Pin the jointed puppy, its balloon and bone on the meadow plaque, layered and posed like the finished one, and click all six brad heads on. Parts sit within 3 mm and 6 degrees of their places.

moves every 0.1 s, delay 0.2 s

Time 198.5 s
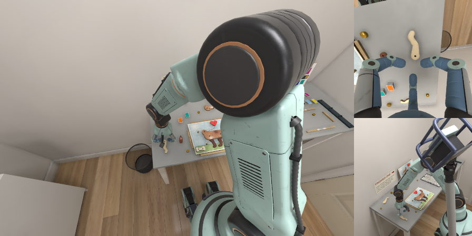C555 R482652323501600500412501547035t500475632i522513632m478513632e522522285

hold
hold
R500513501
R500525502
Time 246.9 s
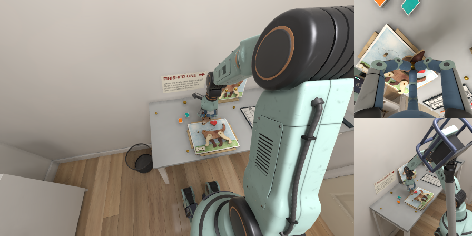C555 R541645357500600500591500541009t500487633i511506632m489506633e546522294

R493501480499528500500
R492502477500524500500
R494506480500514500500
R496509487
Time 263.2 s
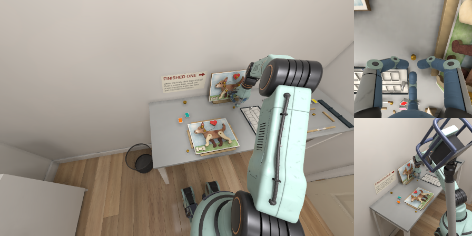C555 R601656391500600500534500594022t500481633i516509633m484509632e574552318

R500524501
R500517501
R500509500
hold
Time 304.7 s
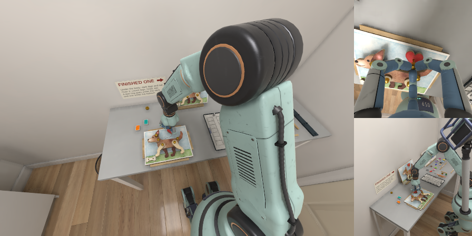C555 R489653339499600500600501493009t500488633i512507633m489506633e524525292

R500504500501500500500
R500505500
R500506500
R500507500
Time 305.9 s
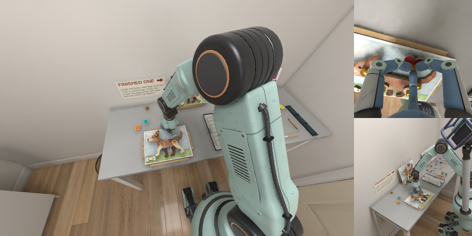C555 R489659340499600501600501493010t500489630i512508630m488507630e522528296

R501499500
R501497500
R500496500
R500496501
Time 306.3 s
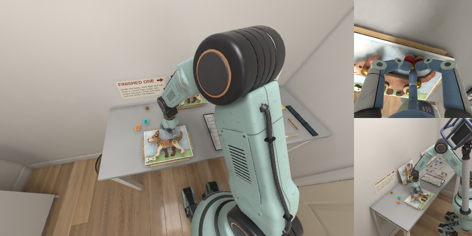C555 R489658339500600500600500493009t500489632i512507632m488507632e522528294

hold
R500498500
hold
R500500500t500501500m501499500
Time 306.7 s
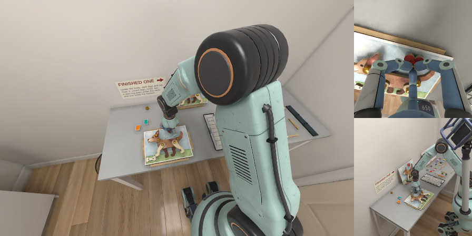C555 R489657339500600500600500493005t500490632i509505631m490505631e523527294

Rt500504501i498499502m502499502
Rm502499502
Rt500504501i497499502m503499502
Rt500503500i496498500m504498500
R500502500t500502498i498498498m502498498
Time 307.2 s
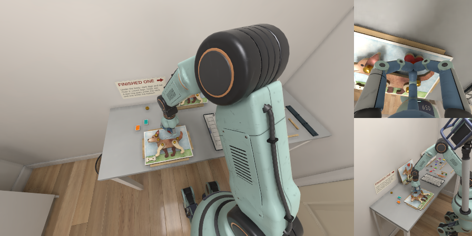C555 R489657339500600500600500493001t500493633i508505632m492504632e523527294

R500503500t500504498i496497497m504497497
R500504500
Rt500504498
R501504500
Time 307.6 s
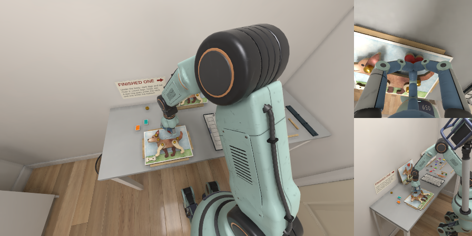C555 R489657339500600500600500493000t500493633i507505633m493505633e523527294

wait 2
Rt500501500i499499499m502499499
Rt500489502i509505502m491504502
Rt500478504i520511504m480511504
Rt500477504i522512505m478512505
Rt500481502i519511504m476514506
Rt500489500i510506501m488507502
Rm495503500
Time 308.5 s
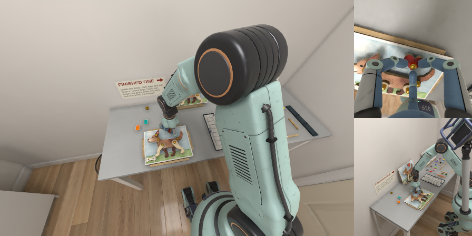C555 R490658339500600500600500493033t500475636i521512636m479512636e523528294

hold
hold
hold
R500495500
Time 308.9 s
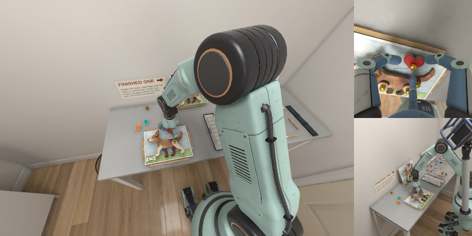C555 R490658339500600500600500493056t500465636i531518637m468518637e523528294

R500487500t500499501
R500475499
R500460499
R500448500500497500500
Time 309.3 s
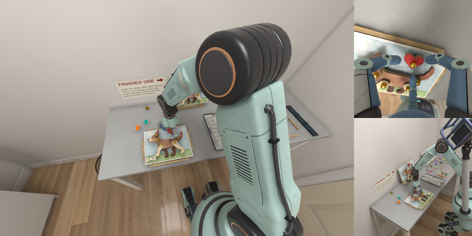C555 R490655339500600500600500493056t500464637i531518637m468518637e524526293

R500442500500493500500
R499447499499491500500
R499459497499491500500
R498472493500492500500
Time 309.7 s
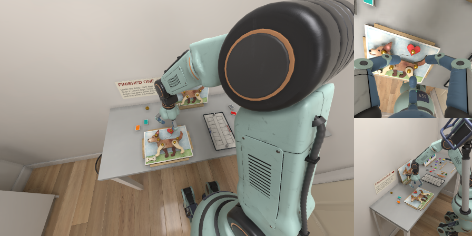C555 R490635339500600501600500498057t500464637i531518637m468518637e530518283

R496481486500493499500
R492489477499493499500
R489495469499493500500
R489500468500495500500
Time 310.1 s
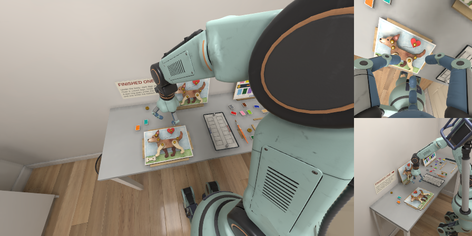C555 R489621336500600501600500510057t500464637i531518637m468518637e534513275

R492506474
R495507484
hold
hold
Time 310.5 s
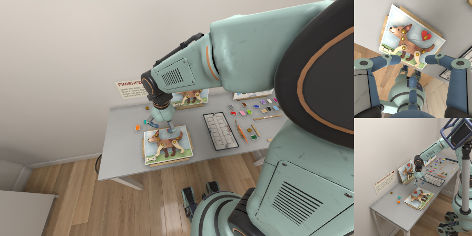C555 R484620323500600501599500517057t500464637i531518637m468518637e536511269

R500500500
hold
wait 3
R500500500500499500500
hold
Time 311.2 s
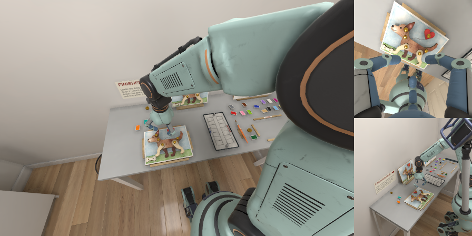C555 R484621322500600500599500517057t500464637i531518637m468518637e535511269

hold
hold
hold
hold
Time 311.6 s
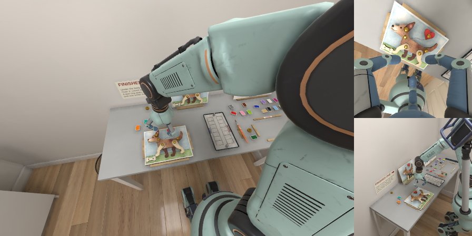C555 R484621322500600500598500518057t500464637i531518637m468518637e535511269

hold
hold
hold
hold
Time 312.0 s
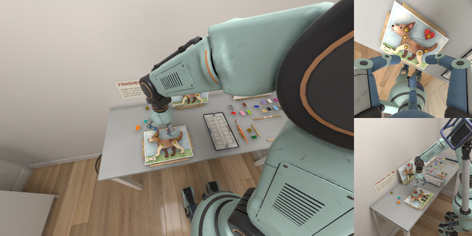C555 R484621322500600500598500518057t500464637i531518637m468518637e535511269

done
